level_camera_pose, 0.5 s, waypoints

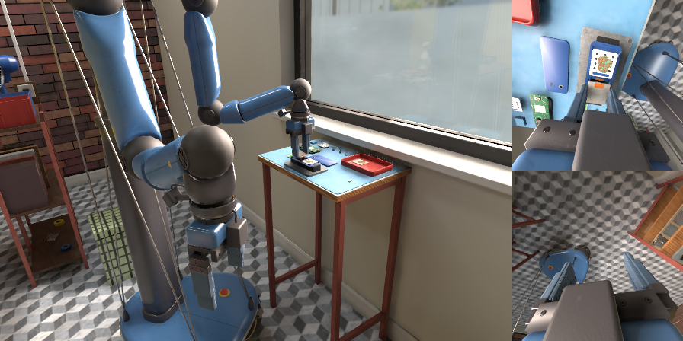R -78 384 452, 0 100 0, -38 0 -93, 94. L 137 440 1182, 0 100 0, -85 0 -53, 37. Base. Camera 495, -2 39 92, 100 6 0
R481596363500600500462500407094 L534610545500600500415500447037 B500500500

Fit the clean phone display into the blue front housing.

L535611545500600500415500447032
